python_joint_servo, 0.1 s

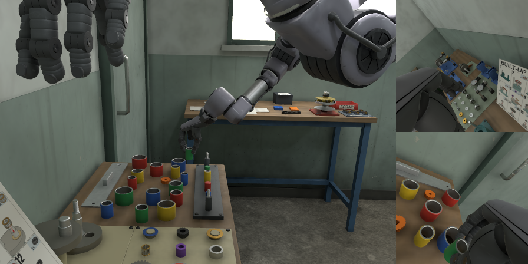R joints -47 41 109 -14 -58 102, 218 -530 92, 1 -3 -100, 47 -88 4, 18, tips 15 31 124, 22 65 125, 5 63 125, -12 43 55, -28 40 51. L joints 59 -7 78 144 110 -146, 679 185 465, 0 0 -100, -65 -76 0, 96, tips 15 12 123, 26 -105 124, 5 -106 125, -16 -106 122, -40 -102 103. Torso joints 603. Base. Camera 731 492 484, -45 -85 -27, -88 47 2
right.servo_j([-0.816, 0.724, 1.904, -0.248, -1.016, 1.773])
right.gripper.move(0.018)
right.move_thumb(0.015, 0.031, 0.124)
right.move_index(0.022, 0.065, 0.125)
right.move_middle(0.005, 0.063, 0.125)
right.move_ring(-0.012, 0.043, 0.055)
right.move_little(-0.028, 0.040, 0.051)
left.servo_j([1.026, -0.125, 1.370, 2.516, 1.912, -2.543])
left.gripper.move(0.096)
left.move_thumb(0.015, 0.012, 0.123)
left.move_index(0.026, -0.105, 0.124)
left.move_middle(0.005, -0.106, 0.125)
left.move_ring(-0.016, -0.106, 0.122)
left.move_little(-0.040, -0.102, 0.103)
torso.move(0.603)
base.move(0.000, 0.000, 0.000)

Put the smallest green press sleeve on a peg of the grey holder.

right.servo_j([-0.880, 0.628, 1.972, -0.356, -1.013, 1.748])
right.gripper.move(0.003)
right.move_thumb(0.021, 0.068, 0.105)
right.move_index(0.020, 0.044, 0.117)
right.move_middle(0.005, 0.044, 0.116)
right.move_ring(-0.012, 0.043, 0.056)
right.move_little(-0.027, 0.039, 0.051)
left.servo_j([1.026, -0.126, 1.369, 2.515, 1.911, -2.543])
